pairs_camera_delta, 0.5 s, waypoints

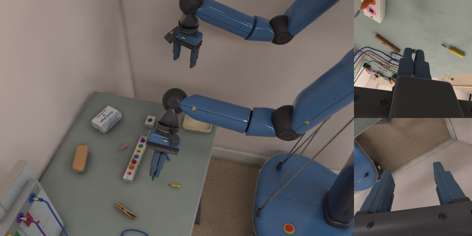R 28 -210 1272, -7 67 74, -82 -46 34, 60. L -66 162 1059, -27 94 19, 96 25 14, 6. Camera 955, -2 -66 -75

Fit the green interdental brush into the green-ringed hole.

R: position x=+0 y=+0 z=+0 | L: position x=-14 y=-42 z=+28 rotation rx=+23.6 ry=-21.1 rz=-9.2 grip=+1
